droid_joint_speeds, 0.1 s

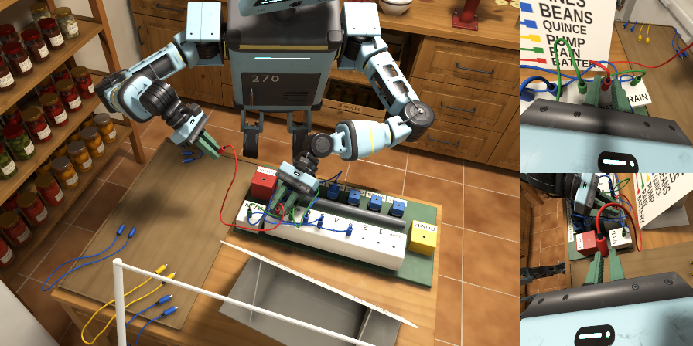R joints 85 57 -41 115 -80 74 -20, 492 -190 223, 23 68 -70, 95 -32 1, 12. L joints 97 28 -84 105 -149 49 54, 596 -17 108, 66 -52 -53, -62 -79 0, 20. Torso joints 420. Base. Camera 1311 -75 1023, -68 0 -73, 0 100 1

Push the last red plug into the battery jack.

[0.00, 0.00, 0.00, -0.01, 0.00, 0.00, -0.01, 1.00, 0.01, -0.01, 0.01, 0.00, 0.02, 0.01, -0.01, 0.79, 0.001, 0.000, 0.000, 0.00]
